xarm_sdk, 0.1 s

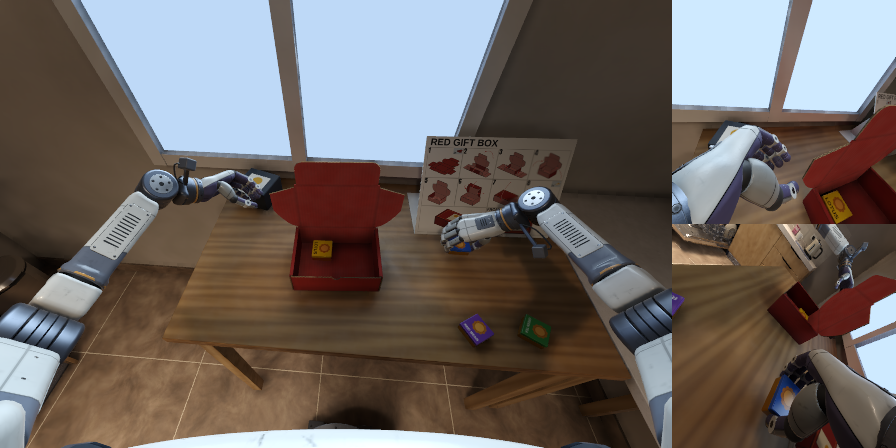R 583 -351 62, 17 5 -98, 0 100 5, 52, tips 16 14 124, 21 81 125, 4 81 125, -13 80 121, -27 85 109. L 654 216 188, -6 -76 -64, -100 8 0, 28, tips 15 -25 125, 21 -69 125, 4 -68 125, -12 -69 122, -28 -71 109. Base. Head 0 50. Camera 128 -1 709, 64 0 -77, 0 -100 0
right.set_servo_cartesian([583.4, -351.2, 62.1, 177.1, 10.1, 179.4])
right.set_gripper_position(461)
right.move_thumb(15.8, 13.6, 124.3)
right.move_index(21.1, 80.7, 125.2)
right.move_middle(4.1, 80.6, 124.9)
right.move_ring(-12.9, 79.9, 121.4)
right.move_little(-27.3, 85.4, 109.1)
left.set_servo_cartesian([654.0, 215.6, 188.1, 179.7, -50.0, -94.2])
left.set_gripper_position(249)
left.move_thumb(15.3, -25.3, 124.7)
left.move_index(21.2, -68.7, 125.2)
left.move_middle(4.3, -68.2, 125.0)
left.move_ring(-12.5, -69.0, 121.8)
left.move_little(-27.9, -71.4, 109.1)
base.move(0.0, 0.0, 0.0)
head.move(0.0, 49.9)

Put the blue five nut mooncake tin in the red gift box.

right.set_servo_cartesian([573.3, -298.2, 86.1, 176.9, 10.0, 179.4])
right.set_gripper_position(333)
right.move_thumb(14.8, 34.7, 120.3)
right.move_index(20.2, 70.0, 124.0)
right.move_middle(4.5, 74.2, 123.9)
right.move_ring(-12.7, 76.5, 121.0)
left.set_servo_cartesian([653.7, 215.9, 188.3, 179.7, -50.0, -94.2])
left.move_thumb(15.4, -24.9, 123.8)
left.move_index(20.9, -69.0, 125.2)
left.move_middle(4.4, -67.9, 125.1)
left.move_ring(-12.5, -69.0, 121.9)
left.move_little(-27.9, -71.6, 109.2)
base.move(0.0, -0.1, 0.0)
